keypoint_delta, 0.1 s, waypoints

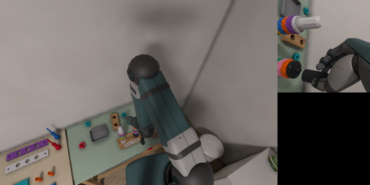R -21 819 421, 23 81 54, -92 0 39, 18, tips 15 28 124, 23 60 125, 7 63 125. Base. Camera 1083, 0 78 63, 100 0 0

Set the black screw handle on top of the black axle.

R495506491487501506514501495t500504499i500500500m500497499 B500500500
